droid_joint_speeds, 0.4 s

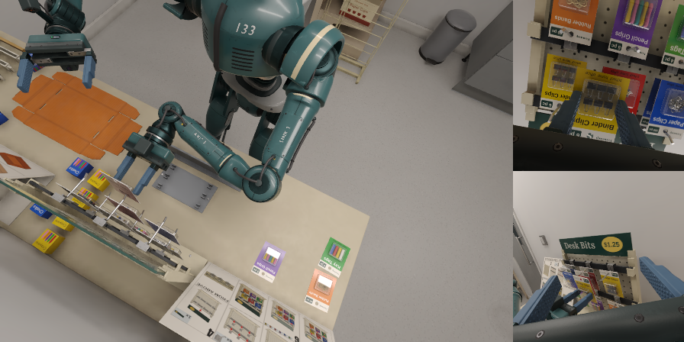R joints 82 76 -82 127 33 -1 -125, 483 -149 411, 65 76 1, 76 -65 1, 110. L joints 67 17 -92 109 -15 -105 93, 532 47 252, 96 22 -14, -22 97 0, 49. Torso joints 436. Base. Camera 542 391 878, -36 -19 -91, -63 77 9

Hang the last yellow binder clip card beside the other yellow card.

[-0.02, 0.00, 0.02, 0.00, -0.01, -0.01, 0.00, 0.00, 0.02, -0.42, 0.01, -0.49, 0.01, 0.07, 0.01, 0.59, 0.002, 0.000, 0.000, 0.000]
